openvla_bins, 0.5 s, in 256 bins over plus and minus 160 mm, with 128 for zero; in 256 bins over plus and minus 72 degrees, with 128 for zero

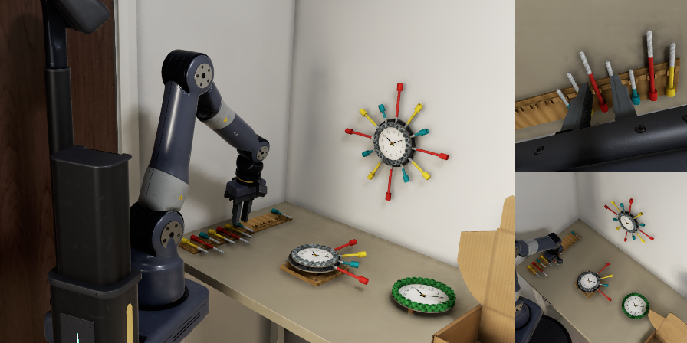R -49 133 1877, -17 88 44, -71 20 -67, 25. Camera 1607, 4 -95 -31

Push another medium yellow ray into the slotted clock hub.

75 131 173 135 126 135 57
